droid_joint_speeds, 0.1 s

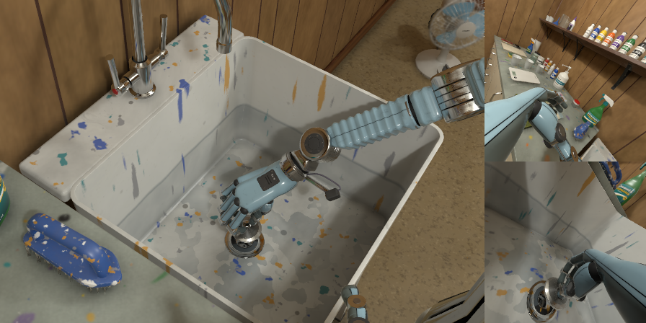R joints 0 34 -11 55 101 -19 -81, 403 -395 74, -3 -10 -99, 97 24 -5, 11, tips 17 74 126, 26 102 128, 6 100 127, -11 95 123, -28 97 106. L joints 13 13 0 139 33 -76 77, 479 54 587, 14 -94 -32, -97 -19 15, 108, tips 16 -23 126, 25 -155 127, 7 -155 127, -11 -156 122, -28 -156 103. Torso joints 470. Camera 611 281 1141, -17 -61 -77, -98 19 6

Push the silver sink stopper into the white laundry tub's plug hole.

[0.10, -0.19, 0.24, -0.33, 0.18, -0.15, -0.50, 1.00, 0.000, 0.000, 0.000, 0.000, 0.000, 0.000, 0.000, 0.000, 0.000, 0.000, 0.000, 0.000, 0.000, 0.000, 0.000, 0.00, 0.00, 0.00, -0.01, 0.00, 0.00, 0.00, 0.00, 0.000, 0.000, 0.000, 0.000, 0.000, 0.000, 0.000, 0.000, 0.000, 0.000, 0.000, 0.000, 0.000, 0.000, 0.000, 0.000]
